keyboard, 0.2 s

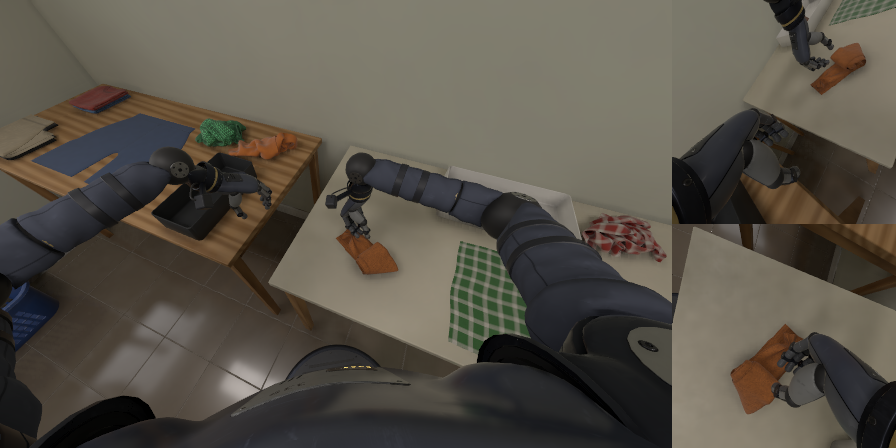R 79 570 363, 45 77 -45, -55 64 54, 25, tips 15 27 125, 21 67 126, 4 67 125, -13 67 121, -27 68 110. L -227 492 394, 0 100 0, -82 0 -57, 50, tips 15 -14 125, 21 -79 125, 4 -79 125, -13 -80 122, -27 -82 109. Base. Head -8 55. Camera 1467, 0 82 57, 100 0 0

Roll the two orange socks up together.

R> d4 r3 s3 i3 e2 j3 z5 thumb 0 -2 0 index 0 3 0 middle 0 3 0 ring 0 3 0 little 0 3 0
